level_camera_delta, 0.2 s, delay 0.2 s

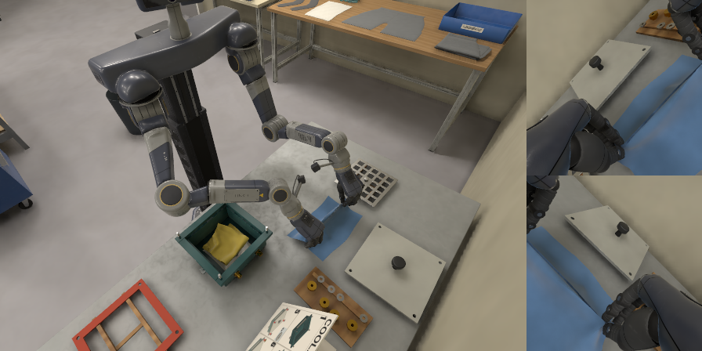R 118 859 444, 1 100 -1, 85 -2 -53, 0, tips 15 39 125, 24 51 126, 4 53 126, -13 47 122, -27 49 110. L 257 860 585, 0 100 -1, -53 1 85, 0, tips 14 -40 125, 19 -54 126, 4 -51 126, -13 -47 122, -28 -49 110. Base. Camera 916, -4 76 65, 100 5 0

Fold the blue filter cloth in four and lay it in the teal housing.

R501474500499499498500t502524490i496486494m500492495r500500500l500500500 L502474502498499498500t503476490i500517493m501508496r500499500l500499500 B500500500
